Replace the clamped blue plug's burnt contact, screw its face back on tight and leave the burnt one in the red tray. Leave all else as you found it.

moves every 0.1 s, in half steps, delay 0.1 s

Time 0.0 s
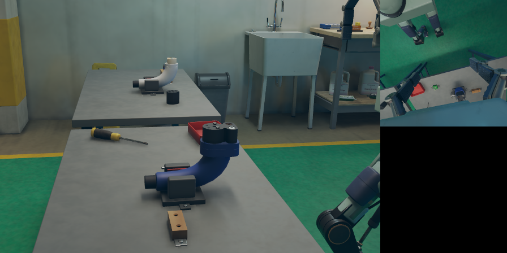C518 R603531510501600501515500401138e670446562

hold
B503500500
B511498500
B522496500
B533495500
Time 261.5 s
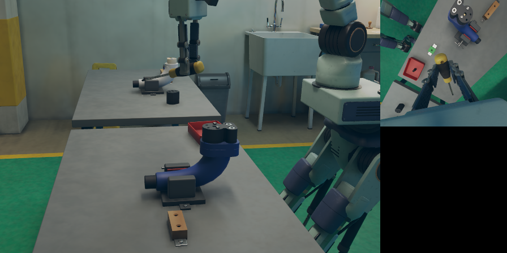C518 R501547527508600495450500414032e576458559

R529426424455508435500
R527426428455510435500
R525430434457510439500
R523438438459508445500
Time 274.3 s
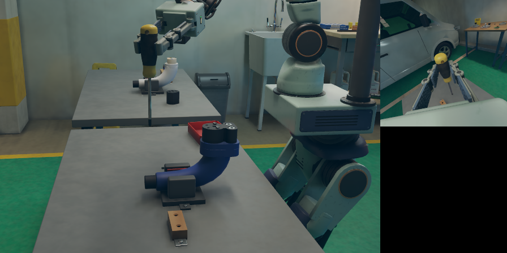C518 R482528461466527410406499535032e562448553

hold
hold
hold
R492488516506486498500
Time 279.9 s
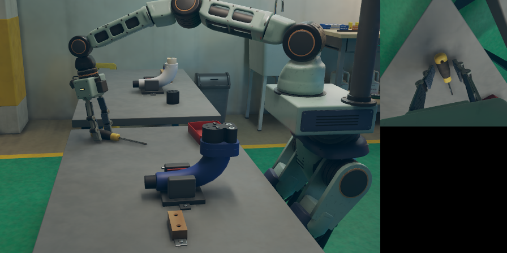C518 R429613581520598492535500594057e497517588

R498494500
R494474502
R490450504500500500540
R490434504500500500540
R490426502500500500540
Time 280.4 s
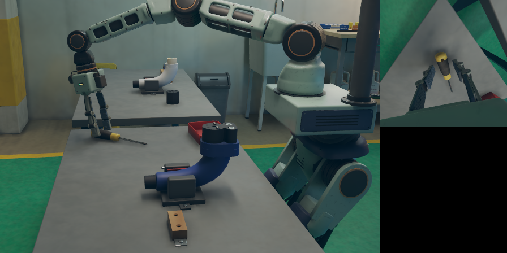C518 R428608582520598492535500594057e498515587

R490412502500500500535
R494404502
R498416500
R500440500
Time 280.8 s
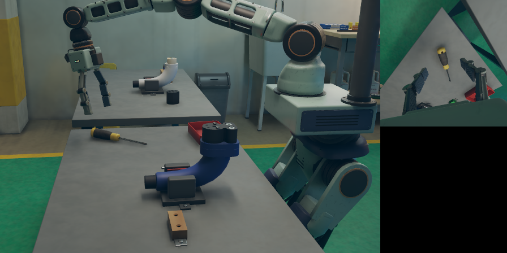C518 R426589583520598492535500594100e499509585

R498470500
hold
hold
hold
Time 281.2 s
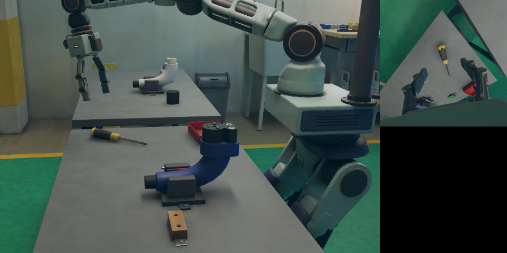C518 R426581582520598492535500594100e499507584

hold
hold
hold
R502500502
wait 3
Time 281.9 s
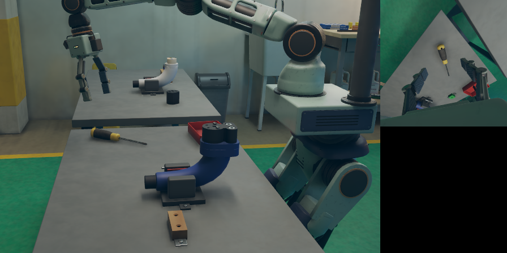C518 R426581583520598492535500594100e499507584

hold
hold
hold
hold
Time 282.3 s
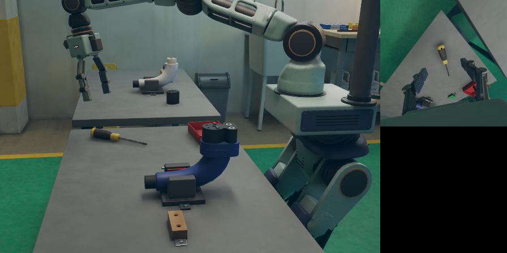C518 R426581583520598492535500594100e499507584

hold
hold
hold
hold
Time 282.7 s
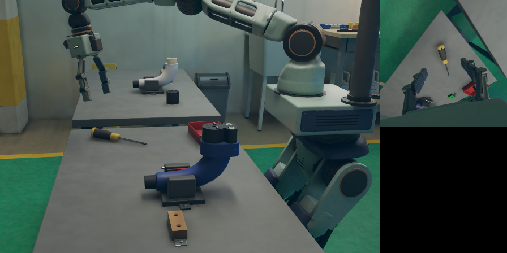C518 R426581583520598492535500594100e499507584

done
